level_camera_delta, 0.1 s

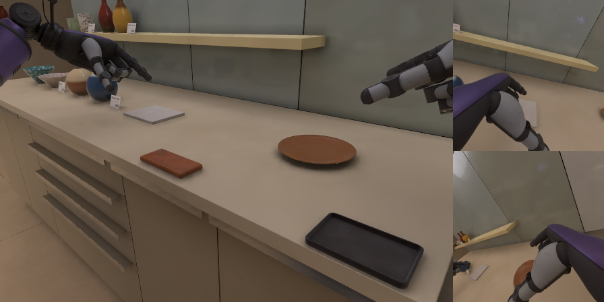R 303 116 600, -72 42 55, 59 -5 81, 121, tips 26 -19 216, 26 180 218, 11 76 130, -18 70 115, -37 68 105. L -331 183 1068, 68 68 -27, -36 -1 -93, 122, tips 26 19 216, 27 -182 217, 11 -76 130, -17 -70 116, -37 -68 105. Camera 334, -1 39 92, 100 2 0

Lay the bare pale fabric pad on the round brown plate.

R500500500500499500500t500500500i500502499m500500500r500500500l501500499 L510524525505513507501t500500500i500500500m500500500r500500500l501500501
